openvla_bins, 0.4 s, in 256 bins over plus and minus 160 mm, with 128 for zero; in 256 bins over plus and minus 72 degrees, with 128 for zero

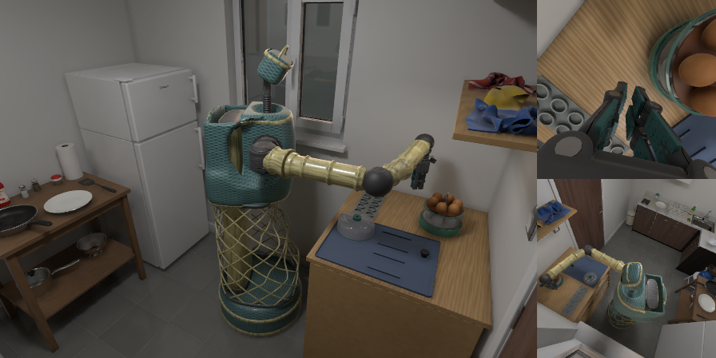R 759 31 1643, 6 89 45, 0 45 -89, 11. Base. Camera 956, 0 -88 -47

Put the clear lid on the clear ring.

48 155 103 129 104 119 24 128 128 128
